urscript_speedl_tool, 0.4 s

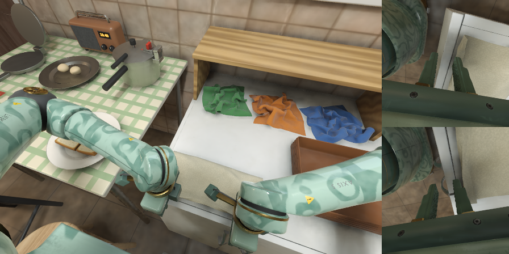R 116 511 75, -1 100 0, 32 1 95, 26. L -69 510 143, 0 100 1, 32 -1 95, 26. Base. Head 19 52. Camera 546, 0 79 62, 100 0 0

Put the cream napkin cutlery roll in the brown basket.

speedl(in_tool([0.022, 0.039, -0.053, 0.00, -0.01, 0.00]), a=5) # right
rq_move(80) # right
speedl(in_tool([0.042, 0.038, -0.052, 0.00, 0.00, -0.06]), a=5) # left
rq_move(195) # left
set_base([0.000, 0.000, 0.000])
set_head([0.00, 0.00])
